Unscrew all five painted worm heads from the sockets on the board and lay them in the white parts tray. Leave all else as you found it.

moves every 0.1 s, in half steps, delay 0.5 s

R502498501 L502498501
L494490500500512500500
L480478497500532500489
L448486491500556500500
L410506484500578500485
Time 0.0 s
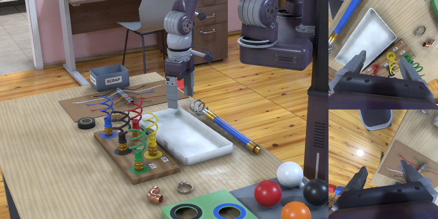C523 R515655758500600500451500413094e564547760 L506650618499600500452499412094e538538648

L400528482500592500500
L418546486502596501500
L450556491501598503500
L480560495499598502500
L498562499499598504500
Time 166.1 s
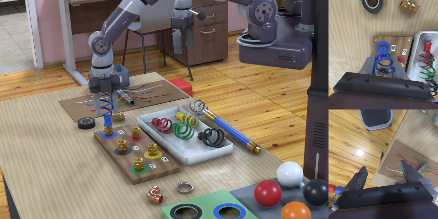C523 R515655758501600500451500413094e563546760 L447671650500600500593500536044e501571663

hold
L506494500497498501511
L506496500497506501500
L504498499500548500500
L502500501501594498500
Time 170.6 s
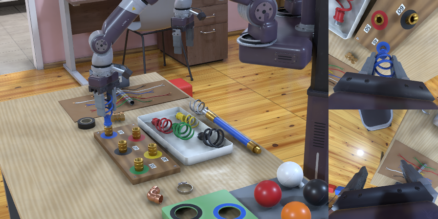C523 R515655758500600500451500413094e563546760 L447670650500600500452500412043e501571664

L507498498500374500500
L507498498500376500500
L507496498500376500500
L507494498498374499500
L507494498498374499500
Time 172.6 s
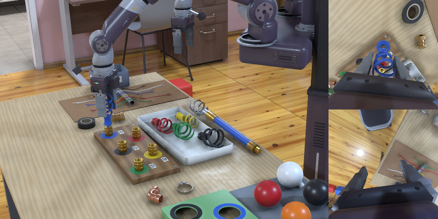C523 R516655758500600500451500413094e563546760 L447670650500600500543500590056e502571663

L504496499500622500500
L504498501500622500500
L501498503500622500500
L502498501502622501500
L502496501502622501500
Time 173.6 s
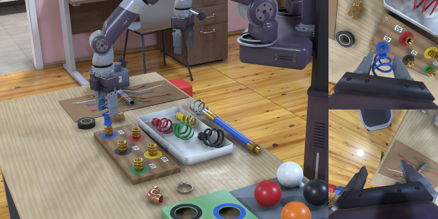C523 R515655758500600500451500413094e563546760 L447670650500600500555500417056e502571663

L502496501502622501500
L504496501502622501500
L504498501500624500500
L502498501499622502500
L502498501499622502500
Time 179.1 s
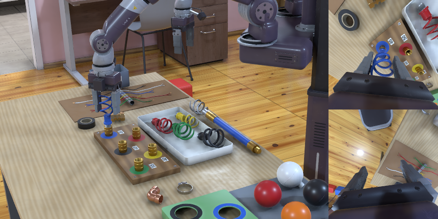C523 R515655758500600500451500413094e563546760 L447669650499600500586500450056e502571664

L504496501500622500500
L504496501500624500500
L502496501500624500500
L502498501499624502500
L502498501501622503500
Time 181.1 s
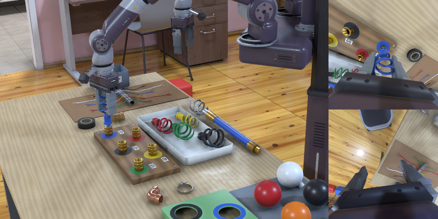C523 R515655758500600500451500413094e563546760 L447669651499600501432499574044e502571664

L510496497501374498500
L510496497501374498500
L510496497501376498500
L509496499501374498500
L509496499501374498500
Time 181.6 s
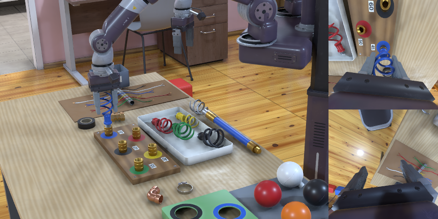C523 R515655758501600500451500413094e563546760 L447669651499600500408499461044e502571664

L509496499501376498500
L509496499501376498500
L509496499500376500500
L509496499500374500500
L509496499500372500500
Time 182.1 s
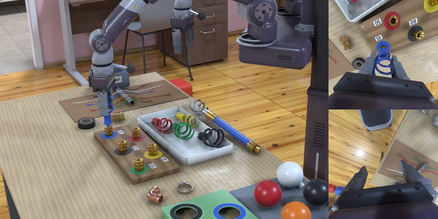C523 R515655758501600500451500413094e563546760 L446669650499600500494500400044e502571664

L509496499500376500500
L509494499500374500500
L509494499500374500500
L508492501500376500500
L506492500500376500500
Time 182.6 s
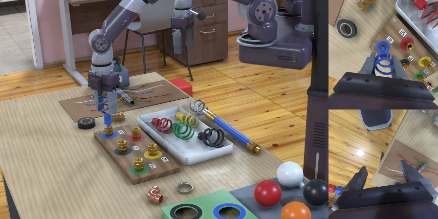C523 R515655758500600500451500413094e563546760 L447669650499600500587500451044e502571664

L506490500500374500500
L507490498500374500500
L507490498498382499500
L504494499498424499500
hold
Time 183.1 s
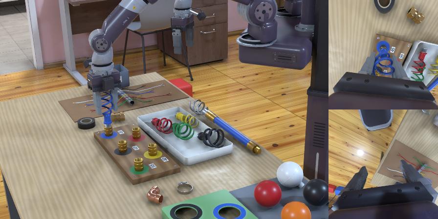C523 R515655758501600500451500413094e563546760 L447669650500600500583500556044e502571664

L501496503500496500500
hold
L502496501
L502494501
L502488501500502500500
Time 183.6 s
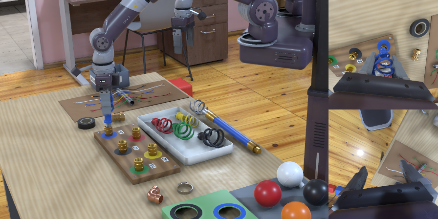C523 R516655758500600500451500413094e563546760 L448668650500600500498500600044e502570663

L506478500499508502500
L518458496501518503500
L536446489505528504500
L567458477512534508500
L595482465518536517500
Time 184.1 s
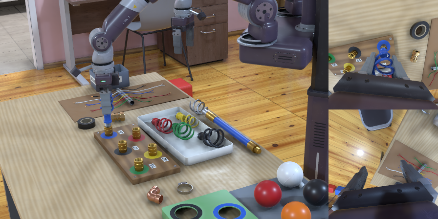C523 R515655758500600500451500413094e563546760 L447668650500600500497500600044e502570664

Re498504499 L610498458524536523500e566446443
L617504456526536528500
L618506454529536533500
L616508453530534536500
L616512453531534540500
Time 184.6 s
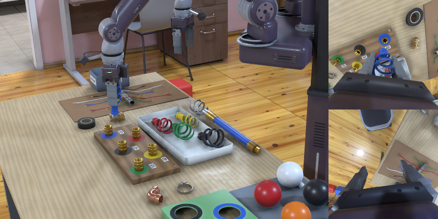C523 R515655758501600500451500413094e563546760 L457659647494600506519495598044e509559661

L611518456527532543500
L597540464523530544500
L577564472517528542500
Re500502500 L546580482511526536500e524602417
L522580493505522529500
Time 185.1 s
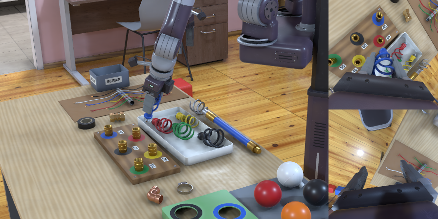C523 R515655758501600500451500413094e563547760 L486661635472590534552484584044e529552644

L506558500500514517500
L504532501
L504510501497500501500
Le493500483
L501498503
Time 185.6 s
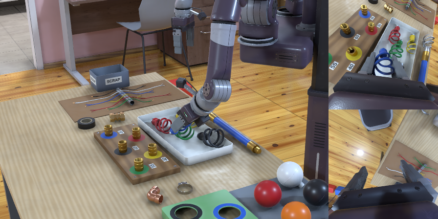C523 R516655758500600500451500413094e563547760 L505676626455569557575496566044e544571621

hold
Re499502497 L500498500500500500511e496500488
Le495498490
L504496501
hold
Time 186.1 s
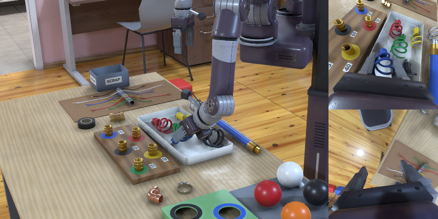C523 R516655758500600500451500413094e563547760 L506683626453567558578500563044e543580616

hold
L502498501
L503494499
L506478496498500499500
L510458491491500495503
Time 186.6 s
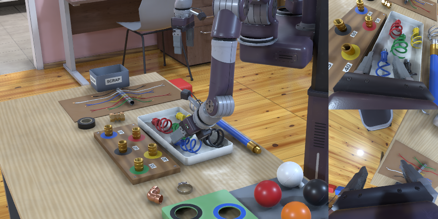C523 R516655758500600500451500413094e563547760 L506683626453567558578500563055e543579615

L514426484480502485500
L517400481471502475521
L517384482462502470500
L513386488459500467515
L507410492467500474500
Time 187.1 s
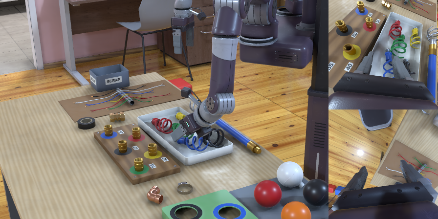C523 R515655758500600500451500413094e563547760 L506681626453567557578500563055e543578615

L505438493477502481500
L504470495487502489500
L503488497
L502496501501500498500
hold
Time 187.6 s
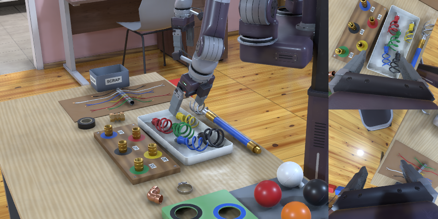C523 R516655758500600500451500413094e563547760 L510654622472590533578501563094e545547632

hold
L502498501
hold
hold
hold
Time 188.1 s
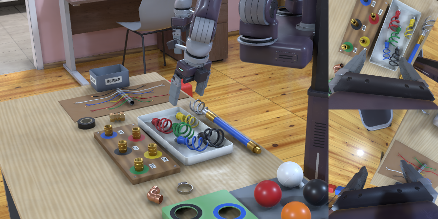C523 R515655758500600500451500413094e563547760 L510649621479594526578500563094e545539640

hold
hold
hold
hold
hold
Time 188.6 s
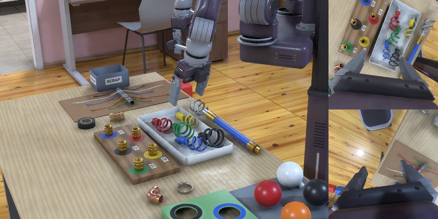C523 R515655758500600500451500413094e563547760 L510649621479594526578500563094e545539640

hold
hold
hold
hold
hold
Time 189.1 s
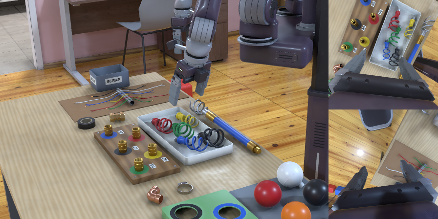C523 R515655758500600500451500413094e563547760 L510649621479594526578500563094e545539640

done
